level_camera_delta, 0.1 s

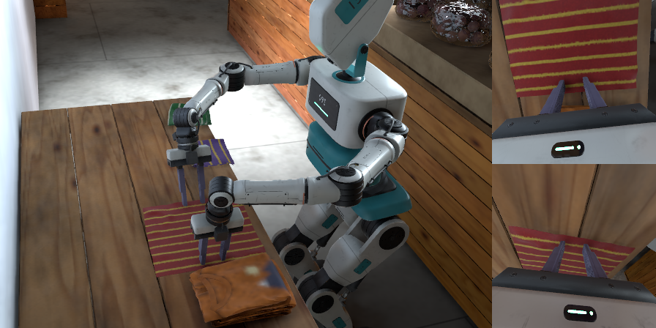R -105 1046 1436, 13 93 -35, 94 0 35, 45. L -33 1048 1181, -7 98 19, 94 0 35, 46. Base. Camera 1864, 3 53 85, 100 -6 0

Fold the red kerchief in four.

R500500500 L500499500500500500500
